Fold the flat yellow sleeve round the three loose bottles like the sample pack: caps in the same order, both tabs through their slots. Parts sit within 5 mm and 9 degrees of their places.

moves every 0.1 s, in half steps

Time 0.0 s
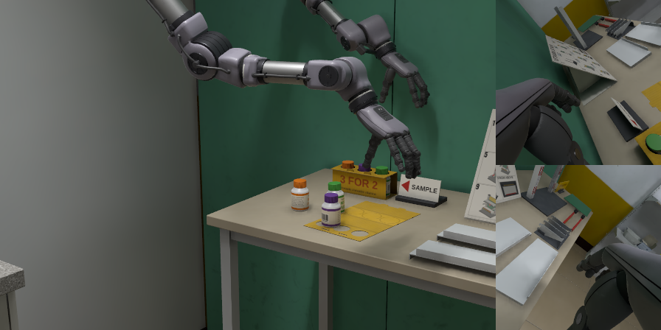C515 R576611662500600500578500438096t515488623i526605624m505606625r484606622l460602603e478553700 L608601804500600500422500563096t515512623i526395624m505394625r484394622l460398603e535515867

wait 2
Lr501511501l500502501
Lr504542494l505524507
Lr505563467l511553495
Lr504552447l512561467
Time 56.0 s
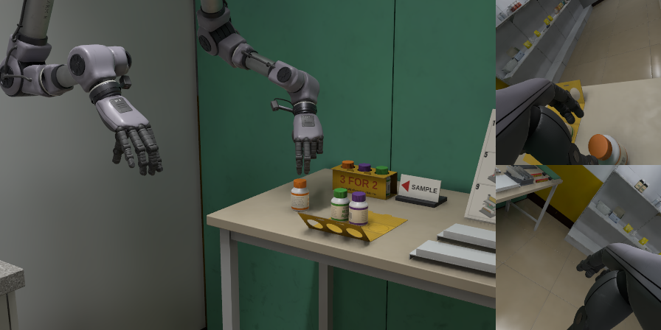C515 R442599637500600500575500434096t515488623i526605624m505606625r484606622l460602603e369564710 L534637760500600500498500600055t515488625i524418626m505418625r489460566l473462559e478555829

L494518505
hold
hold
hold
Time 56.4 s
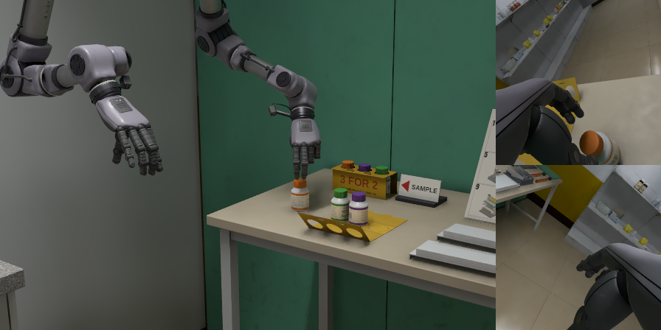C515 R442599636500600500575500434096t515488623i526605624m505606625r484606622l460602603e369564710 L533639761500600500498500600055t515488625i524418626m505418625r489460566l473462559e477556829

L500520500t500496500i500503500m500504500
L502538501t500495500i500505500m500505500
L501538498t500495500m500505500
L501524498t500496500i500505500m500505500
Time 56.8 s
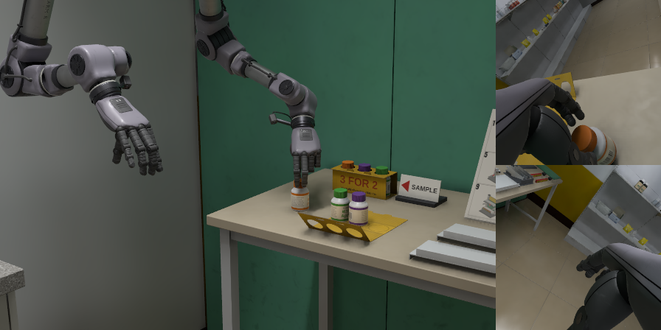C515 R442598636500600500575500434096t515488623i526605624m505606625r484606622l460602603e369564710 L533645761499600500498500600046t515484625i523423626m505423625r489460566l473462559e477558825

L500512500t500496500i499505500m500505500
Lt500496500i499506500m500505500
Lt500496500i499506500m500505500
Lt500496500i499506500m500505500
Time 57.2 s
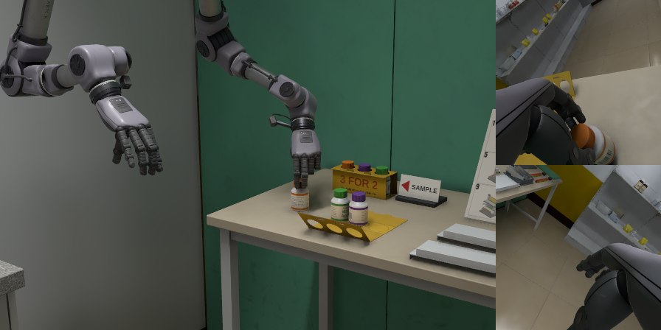C515 R442599636500600500575500434096t515488623i526605624m505606625r484606622l460602603e369564710 L533646761500600500498500600035t515479625i523430626m505429625r489460566l473462559e477559824

Lt500495500i499506500m500505500
Lt500495500i499506500m500505500
Lt500498500i499506500m500505500
Lt500496499i500503499m500502499
Lt501491498i500504498m500503498r500500498l500500499
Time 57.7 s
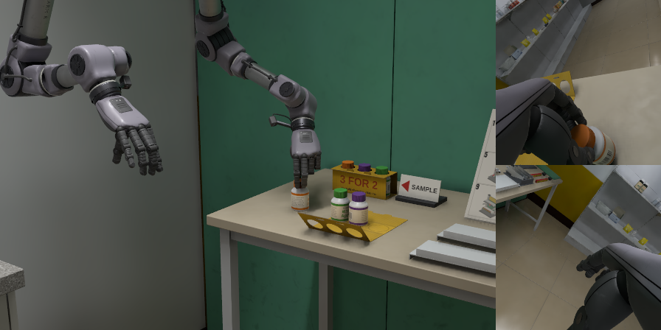C515 R442599636500600500575500434096t515488623i526605624m505606625r484606622l460602603e369564710 L533646761500600500498500600029t515478625i522435626m505434626r489460566l473462559e477559824

L502496501t501485497i500504498m500504498r500500497l500500497
L500468500t501487497i500505498
L501436498t501487497i499507498m500505498r500500497
L512414491m500506498r500500497l500500498
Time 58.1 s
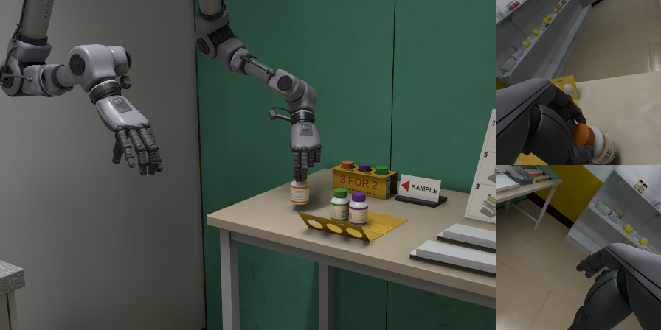C515 R442598636500600500575500434096t515488623i526605624m505606625r484606622l460602603e369564710 L533639761500600500498500600027t515476624i522434625m505433625r489460562l473462556e477556829

L526410479l500500498
L547426458r500500497l500500498
L565454439l500499498
L579466424r500499497l500499498
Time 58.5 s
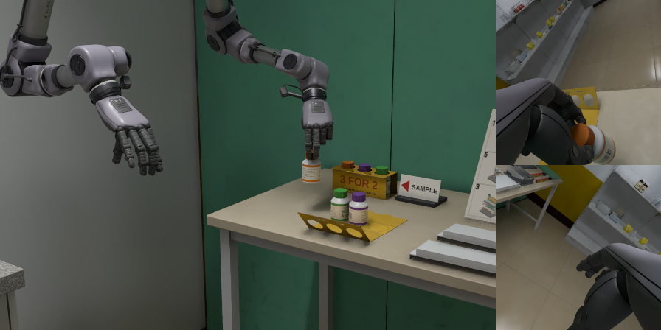C515 R442599637500600500575500434096t515488623i526605624m505606625r484606622l460602603e369564710 L543624753500600500498500600027t515476624i522434625m505433625r489460559l473462554e486556828

L579470427
L582468427l500499498
L579470427r500499499
L578470426
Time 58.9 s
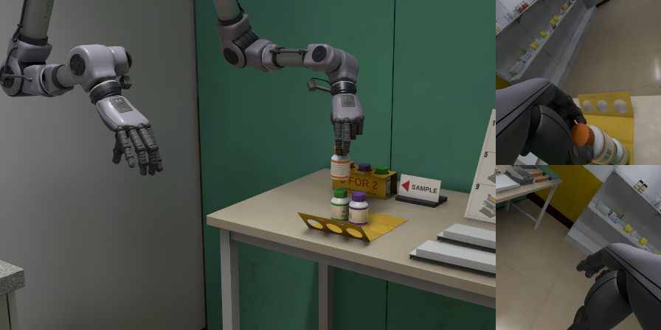C515 R442599636500600499575500434096t515488623i526605624m505606625r484606622l460602603e369564710 L560618737499600500498500600027t515476624i522434625m505433625r488459557l472461552e498562808

L575472429
L579478427r500498499l500499499
L576492432
L550536453
